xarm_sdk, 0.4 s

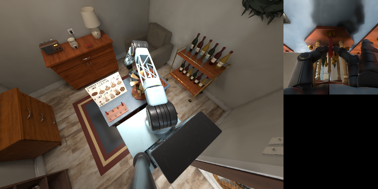R 674 -210 104, -52 -5 -85, 6 -100 3, 10, tips 0 -17 175, 30 102 174, 0 16 178, -30 95 176. Camera -6 166 1149, 40 -28 -87, -57 -82 0
arm.set_servo_cartesian([673.7, -209.9, 104.3, 178.0, 31.5, 2.2])
arm.set_gripper_position(54)
arm.move_thumb(0.0, -17.2, 174.9)
arm.move_index(30.3, 102.4, 173.8)
arm.move_middle(0.0, 15.7, 177.6)
arm.move_ring(-30.3, 94.7, 176.0)

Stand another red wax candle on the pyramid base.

arm.set_servo_cartesian([673.6, -209.9, 103.7, 178.0, 31.5, 2.2])
arm.set_gripper_position(85)
arm.move_thumb(0.0, -21.6, 174.9)
arm.move_index(30.3, 106.0, 171.3)
arm.move_middle(0.0, 19.7, 177.7)
arm.move_ring(-30.3, 99.7, 173.0)
